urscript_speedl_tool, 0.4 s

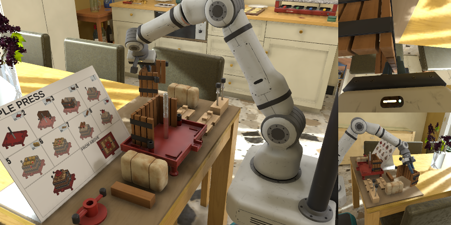R -100 463 1300, 12 74 66, -98 0 18, 12. Camera 625, 0 46 89, 100 0 0

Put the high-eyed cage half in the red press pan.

speedl(in_tool([0.041, -0.003, -0.154, -0.69, 0.00, -0.75]), a=5)
rq_move(255)
